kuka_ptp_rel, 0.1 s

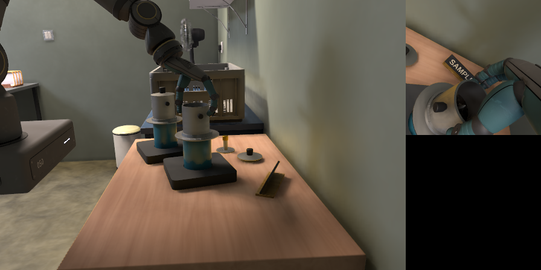R joints -69 22 -64 120 -12 21 52, 490 21 149, 0 -1 -100, 86 -50 0, 63, tips 12 1 104, 18 76 105, 3 76 105. Torso joints 526. Base. Camera 457 -654 282, 7 96 -27, 100 -8 -3

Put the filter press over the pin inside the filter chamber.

GRIP(67.8)
SET_thumb({thumb_x 0.5, thumb_y 1.0, thumb_z 0.0})
